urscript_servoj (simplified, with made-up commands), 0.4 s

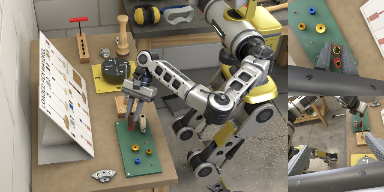R joints 102 44 -58 79 -40 93 -33, 419 -126 391, -14 83 -54, 99 9 -11, 110. L joints 87 40 -79 101 -120 105 98, 522 232 111, 36 34 -87, 69 -72 0, 19. Torso joints 348. Base. Camera 819 1247 1146, -24 -71 -66, -96 29 3
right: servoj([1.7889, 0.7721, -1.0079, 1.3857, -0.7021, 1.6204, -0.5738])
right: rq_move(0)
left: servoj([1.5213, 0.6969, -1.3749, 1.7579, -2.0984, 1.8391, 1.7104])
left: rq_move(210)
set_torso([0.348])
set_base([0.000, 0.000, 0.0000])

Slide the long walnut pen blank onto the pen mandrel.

right: servoj([1.7932, 0.7685, -1.0067, 1.3792, -0.7024, 1.6243, -0.5716])
left: servoj([1.7634, 0.6759, -1.4571, 1.7719, -1.9040, 1.7812, 1.5478])
left: rq_move(255)
set_torso([0.346])
